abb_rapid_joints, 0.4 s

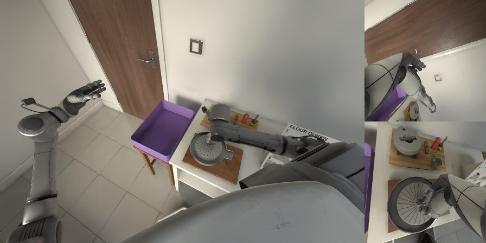R joints 5 52 -35 132 36 -106 140, 408 -323 158, -2 43 -90, 4 -90 -43, 5, tips 16 35 134, 17 65 135, 7 48 68, -11 47 60. L joints 24 19 -2 85 -87 50 -136, 675 95 445, 0 -99 17, -96 5 29, 104, tips 9 10 133, 25 -112 135, 7 -113 135, -11 -113 131. Torso joints 923. Camera 123 -31 815, 56 -25 -79, -41 -91 0
T_ROB_R: MoveAbsJ [4.6,52.0,-34.9,131.8,36.4,-105.6,139.6], vmax, fine, tool0;
T_ROB_R: g_MoveTo 5.1;
T_ROB_R: Set_thumb [16.1,35.3,133.6];
T_ROB_R: Set_index [17.3,64.9,134.9];
T_ROB_R: Set_middle [7.0,48.4,67.7];
T_ROB_R: Set_ring [-10.6,47.0,60.3];
T_ROB_L: MoveAbsJ [24.1,19.4,-2.2,85.2,-86.8,50.4,-135.8], vmax, fine, tool0;
T_ROB_L: g_MoveTo 103.7;
T_ROB_L: Set_thumb [8.8,9.9,133.1];
T_ROB_L: Set_index [24.9,-112.5,134.8];
T_ROB_L: Set_middle [6.5,-112.5,135.3];
T_ROB_L: Set_ring [-11.3,-113.2,131.3];
Set_torso [923.2];

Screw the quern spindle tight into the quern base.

T_ROB_R: MoveAbsJ [10.0,62.8,-44.3,131.2,37.1,-86.6,97.1], vmax, fine, tool0;
T_ROB_R: g_MoveTo 11.4;
T_ROB_R: Set_thumb [15.6,31.4,134.7];
T_ROB_R: Set_index [16.6,69.7,135.8];
T_ROB_R: Set_middle [7.1,47.4,74.5];
T_ROB_R: Set_ring [-10.6,44.4,69.6];
